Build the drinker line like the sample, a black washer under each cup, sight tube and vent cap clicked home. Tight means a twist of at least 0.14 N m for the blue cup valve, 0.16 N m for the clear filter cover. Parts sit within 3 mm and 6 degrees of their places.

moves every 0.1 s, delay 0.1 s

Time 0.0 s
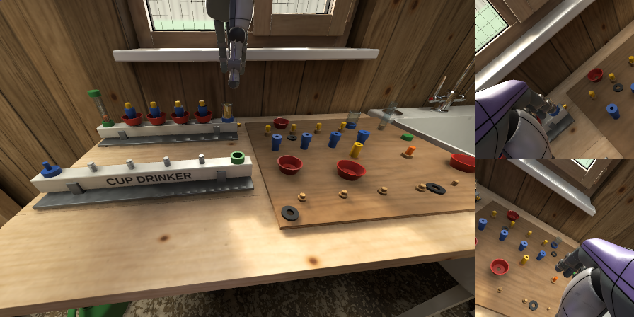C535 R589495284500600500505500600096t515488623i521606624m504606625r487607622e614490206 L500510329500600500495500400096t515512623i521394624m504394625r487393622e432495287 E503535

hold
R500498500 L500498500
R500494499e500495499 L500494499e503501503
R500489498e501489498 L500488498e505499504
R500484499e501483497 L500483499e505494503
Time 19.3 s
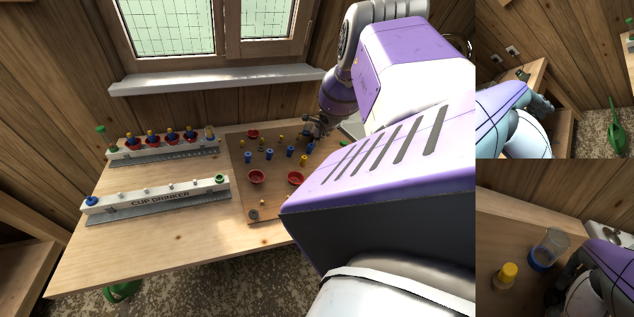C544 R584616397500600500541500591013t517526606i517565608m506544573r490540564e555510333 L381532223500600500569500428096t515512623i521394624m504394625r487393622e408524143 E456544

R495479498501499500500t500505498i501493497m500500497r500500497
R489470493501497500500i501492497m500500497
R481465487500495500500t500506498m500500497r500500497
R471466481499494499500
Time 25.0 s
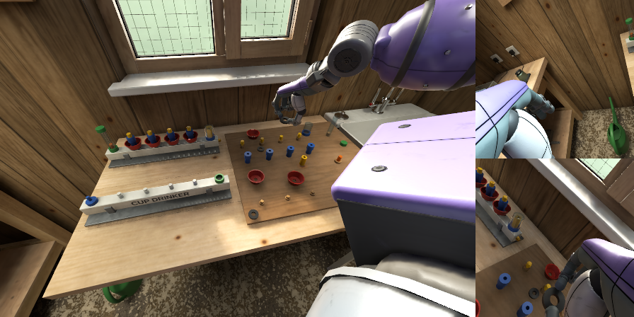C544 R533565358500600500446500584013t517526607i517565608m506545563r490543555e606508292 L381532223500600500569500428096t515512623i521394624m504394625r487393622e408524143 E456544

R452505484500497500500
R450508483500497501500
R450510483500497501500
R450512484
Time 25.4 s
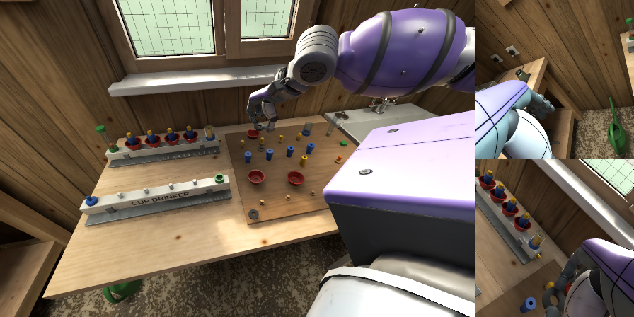C544 R512567351500600500443500582013t517526607i517565608m506545563r490543555e600515305 L381532223500600500569500428096t515512623i521394624m504394625r487393622e408524143 E456544

R451513484500498500500
R450514483500497500500e454548537
R452514484500497500500e450541530
R451514484501497500500
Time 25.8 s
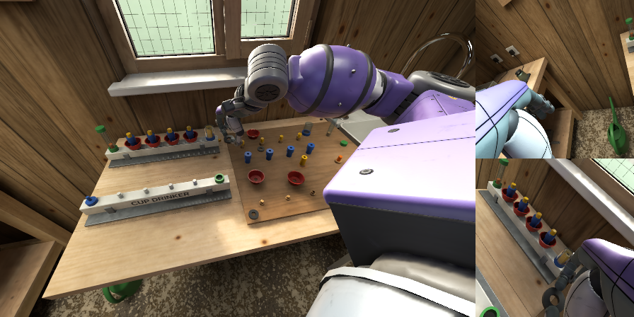C544 R491573343500600499440500580013t517526607i517565608m506545563r490543555e584534322 L381532223500600500569500428096t515512623i521394624m504394625r487393622e408524143 E456544

R452515483500497500500
R451516483500497500500
R452516483
R451516483500498500500
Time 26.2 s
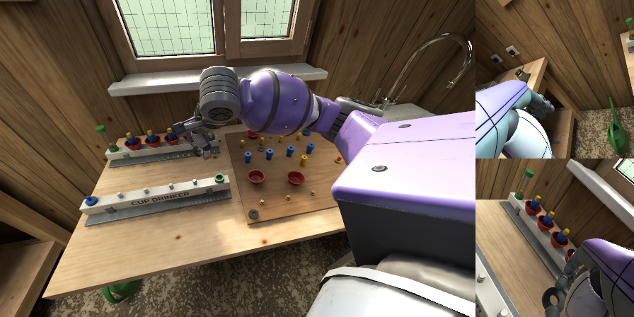C544 R470579337500600499437500578013t517526607i517565608m506545563r490543555e561549331 L381531223500600500569500428096t515512623i521394624m504394625r487393622e408524143 E456544

R452515484500497501500
R451515483500497501500e452514497
R452515484501498500500e453511495
R452515484501497500500e454510492
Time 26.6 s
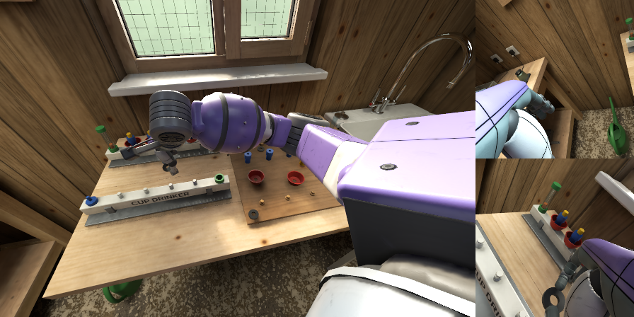C544 R449586329500600499435501576013t517526607i517565608m506545563r490543555e538559331 L381532223500600500569500428096t515512623i521394624m504394625r487393622e408524143 E456544

R451516483e455509489
R453514484500498501500
R454514484500497501500t498506496
R461512487
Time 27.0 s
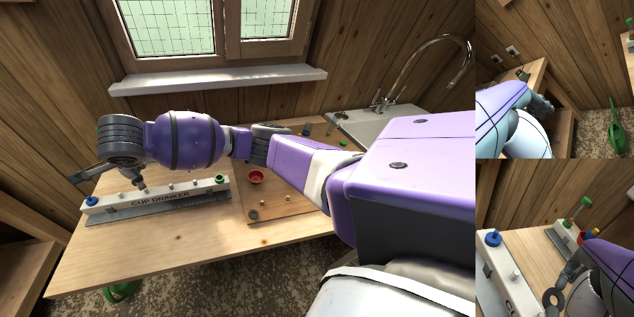C544 R428593322500600499432501574013t517526607i517565608m506545563r490543555e518562327 L381532223500600500569500428096t515512623i521394624m504394625r487393622e408524143 E456544

R469511490500498501500
R480510494
R489510496
R496506499
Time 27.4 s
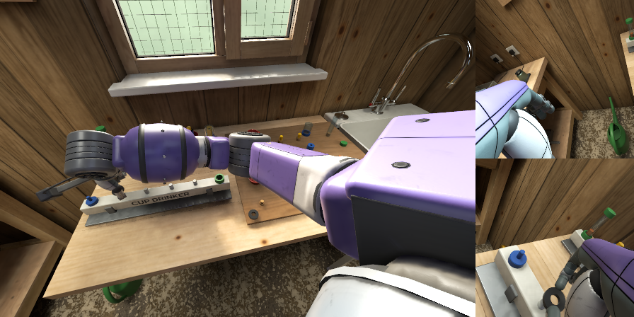C544 R417597318500600499430501572013t516527607i517565609m506545563r490543555e506564321 L381532223500600500569500428096t515512623i521394624m504394625r487393622e408524143 E456544

hold
hold
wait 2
R500501500
R500503500
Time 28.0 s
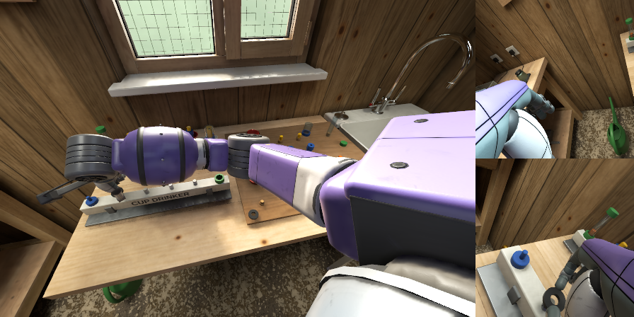C544 R416598318500600499430500572013t516527607i517565609m506545563r490543555e506564320 L381532223500600500569500428096t515512623i521394624m504394625r487393622e408524143 E456544

R500504500501500499500
R500505500
R500505500500500500500
R500505500
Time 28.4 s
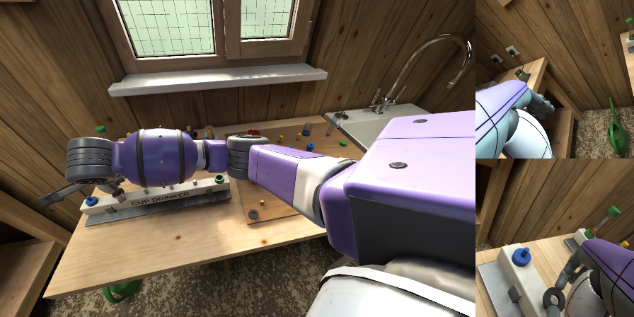C544 R416600318500600500430500572013t516527607i517565609m506545563r490543555e506565320 L381532223500600500569500428096t515512623i521394624m504394625r487393622e408524143 E456544

R500505501
R500505500
R500505500
R500505500
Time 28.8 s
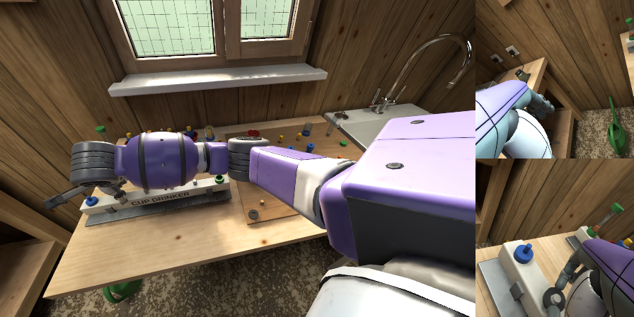C544 R416602318500600500430500572013t516527607i517565609m506545563r490543555e506566320 L381532223500600500569500428096t515512623i521394624m504394625r487393622e408524143 E456544

R501505500
R501505500
R500504500
Rt500505498
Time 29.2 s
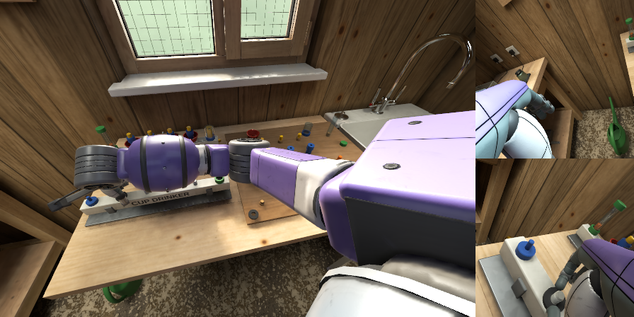C544 R416604318500600500430500572013t516527607i517565609m506545563r490543555e507567319 L381532223500600500569500428096t515512623i521394624m504394625r487393622e408524143 E456544

R500500500
hold
hold
hold
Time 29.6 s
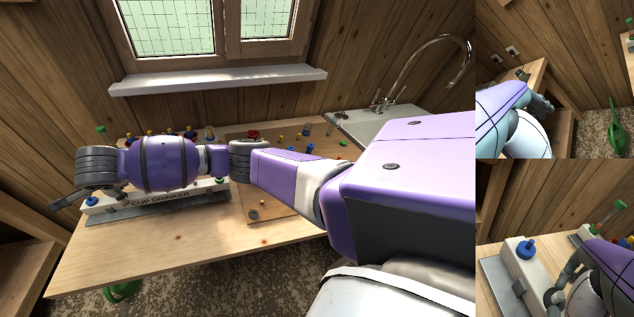C544 R416604318500600500430500572013t516527607i517565609m506545563r490543555e507567319 L381532223500600500569500428096t515512623i521394624m504394625r487393622e408524143 E456544

hold
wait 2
R500500500t500502499i501496498
Rt500499500i500501500
R500499500
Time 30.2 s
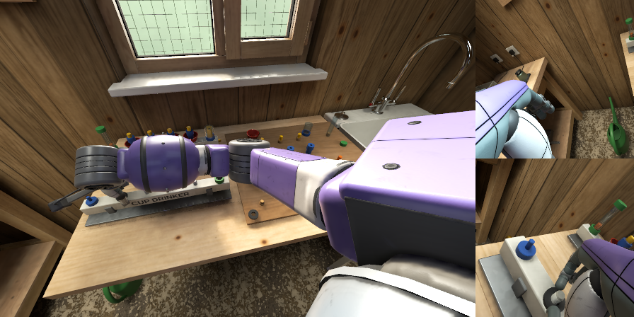C544 R416604318500600500430500572013t516527607i517565609m506545563r490543555e507567319 L381532223500600500569500428096t515512623i521394624m504394625r487393622e408524143 E456544

Rt500498500i500502500
Rt499497500i499504500m500500501r500500501
R500499500t500492500i499509499m500499505r500499505
R501492500t499492500i499509499m500498507
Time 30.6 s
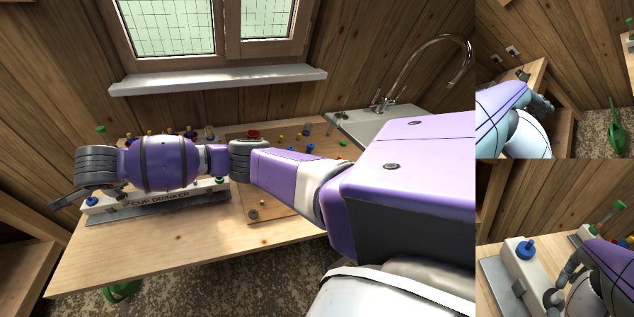C544 R416604318500600500430500572017t516524607i517568609m506545563r490543556e507567319 L381532223500600500569500428096t515512623i521394624m504394625r487393622e408524143 E456544

R504484500500499500500t500494500m500498508r500499505
R513479499500496500500m500500506r500499505
R524479498500492500500m500501504r500499505
R537484497500488500500r500499504
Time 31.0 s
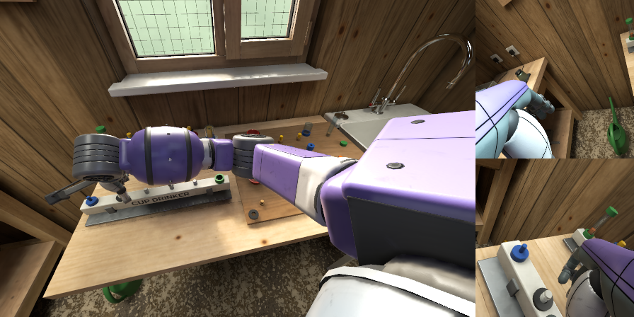C544 R420597318500600500428500569027t516517607i516576608m506543572r490541563e509565321 L381532223500600500569500428096t515512623i521394624m504394625r487393622e408524143 E456544

R546491496500485500500
R552498495500483500500m500500501
R553503495499483499500e560493512
R554507495499483499500e564489508
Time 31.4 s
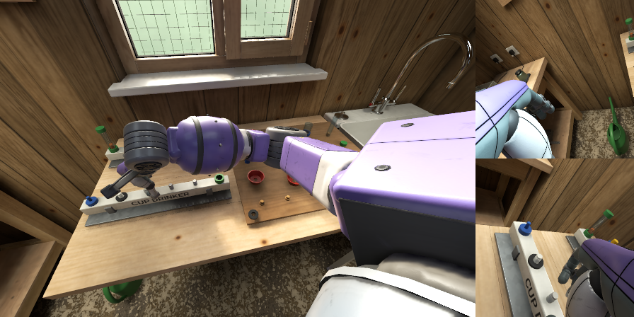C544 R440594316499600501414499551028t516517607i516576608m506544574r490541566e527564328 L381532223500600500569500428096t515512623i521394624m504394625r487393622e408524143 E456544

R554510495499483499500
R553511496499483499500
R552512496499483499500
R553513495499483500500
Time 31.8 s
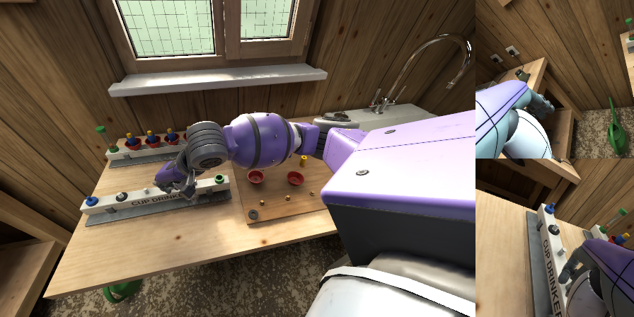C544 R463598314500600500404500528028t516517607i516576608m506544574r490541566e555559329 L381532223500600500569500428096t515512623i521394624m504394625r487393622e408524143 E456544

R553513495499484500500
R552513496500484500500
R552514496500484500500
R552515496499483499500
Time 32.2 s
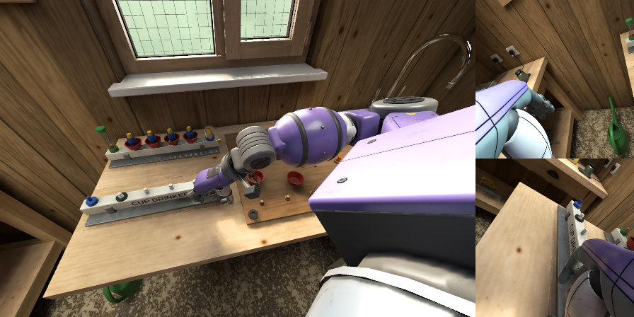C544 R485604312499600501400499504028t516517607i516576608m506544574r490541566e580545323 L381532223500600500569500428096t515512623i521394624m504394625r487393622e408524143 E456544

R550514496499484499500
R544514497499486500500
R536514498500488500500
R525513499500492500500
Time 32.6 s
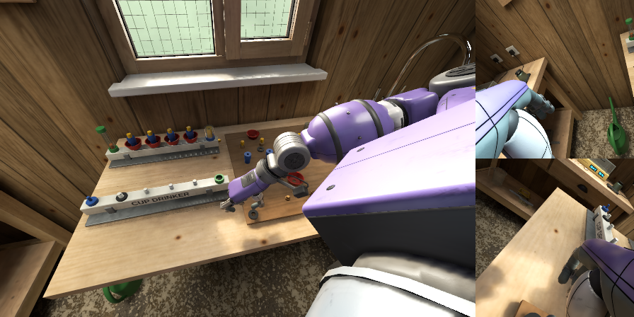C544 R506610311500600500402500482028t516517607i516576608m506544574r490541566e593528315 L381532223500600500569500428096t515512623i521394624m504394625r487393622e408524143 E456544

R514512499500495499500
hold
R501503500
R500500500
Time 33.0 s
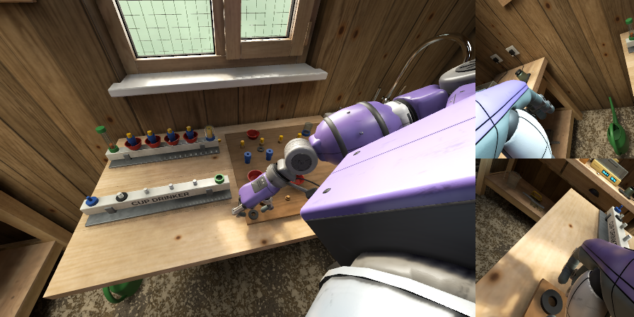C544 R511614310500600500403500476028t516517607i516576608m506544574r490541566e595524313 L381532223500600500569500428096t515512623i521394624m504394625r487393622e408524143 E456544

hold
R500501500t501504500i500497500
R500505500t502509500i501492500
R500509499t501506500i500498500
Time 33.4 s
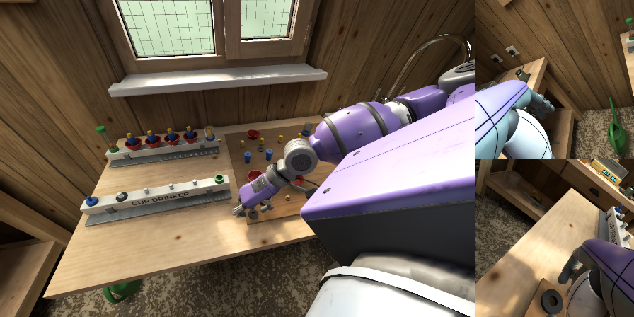C544 R511614310500600500403500476025t516519607i516575608m506544574r490541566e595524313 L381532223500600500569500428096t515512623i521394624m504394625r487393622e408524143 E456544

R500507499t500503499i500498499m500500499r500500499
Ri501496500m499500500r500500501
Rt500505500
Rt500502500m500500501
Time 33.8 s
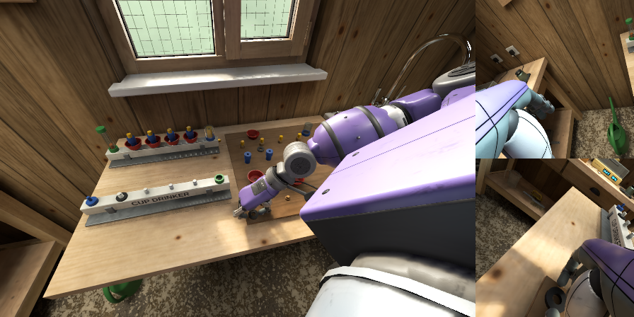C544 R511616310500600500403500476018t516524606i517569607m506544574r490540566e594526314 L381532223500600500569500428096t515512623i521394624m504394625r487393622e408524143 E456544

Rt501503500i500497501
Rt501502500i500496501
Ri500496501
Rt500499500i500499500r500500499
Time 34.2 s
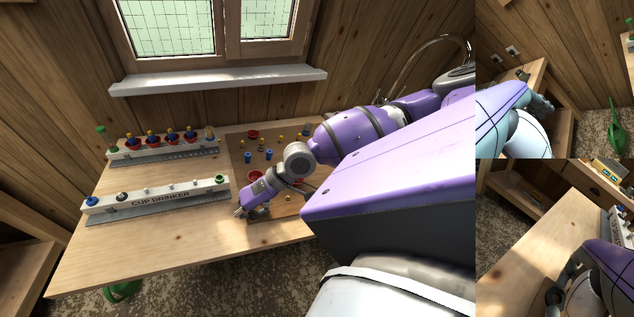C544 R511616310500600500403500476013t517527607i518566607m506544574r490541566e594526314 L381532223500600500569500428096t515512623i521394624m504394625r487393622e408524143 E456544

Rt500502499i500498499m500500498r500500498
R501501501m500500497r500500497
R498494501500501500500t500504499i500496499m500500497r500500497
R494485502500503500500t500504499m500500497r500500497
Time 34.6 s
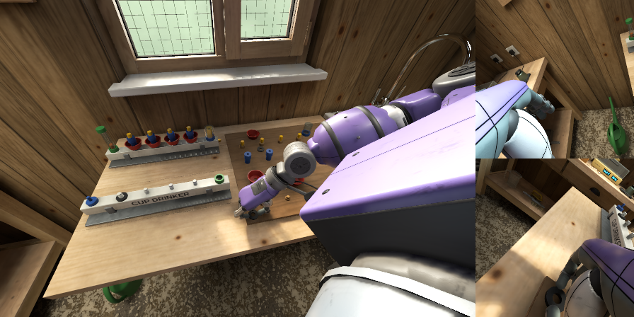C544 R511616310500600500403500476013t517527606i517566607m506544572r490541564e594526314 L381532223500600500569500428096t515512623i521394624m504394625r487393622e408524143 E456544

R482480503500507500500i501495498m500500497r500500497
R469479504500511500500t500506498i501494498m500500497r500500497
R459481506500515500500m500500497r500500497
R455482507500518500500t500507497i501493498m500500497r500501497
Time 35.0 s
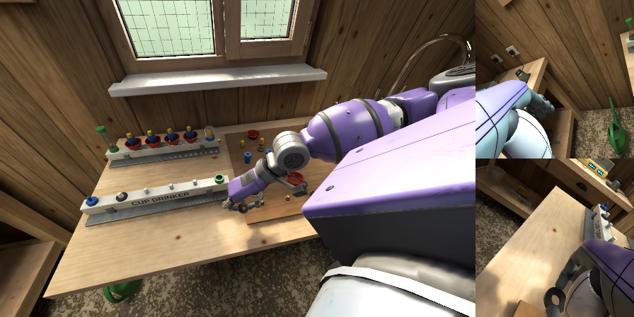C544 R501607312500600500401500488012t517527607i517566608m506544569r490541560e593528315 L381532223500600500569500428096t515512623i521394624m504394625r487393622e408524143 E456544

R453483508500519501500
R452485507501519501500m500500497r500501498e463540520
R451486507501519500500e454538521
R452487507500519500500i501493497m500501497r500501498
